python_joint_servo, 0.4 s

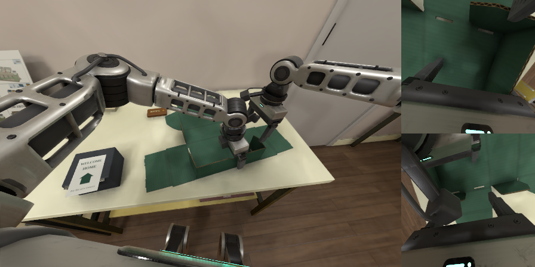R joints 92 35 -99 90 97 -80 -62, 473 -137 86, -5 9 -99, 90 44 -1, 90. L joints 88 6 -107 90 82 -63 23, 409 -69 15, 10 -15 -98, -90 -44 -2, 110. Torso joints 350. Base. Head 8 49. Camera 113 12 441, 66 9 -75, 14 -99 0
right.servo_j([1.602, 0.612, -1.724, 1.563, 1.700, -1.395, -1.090])
right.gripper.move(0.090)
left.servo_j([1.531, 0.102, -1.874, 1.572, 1.439, -1.108, 0.399])
left.gripper.move(0.110)
torso.move(0.350)
base.move(0.000, 0.000, 0.000)
head.move(0.139, 0.852)

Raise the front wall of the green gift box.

right.servo_j([1.604, 0.622, -1.720, 1.573, 1.698, -1.393, -1.090])
left.servo_j([1.491, 0.095, -1.884, 1.531, 1.439, -1.090, 0.364])
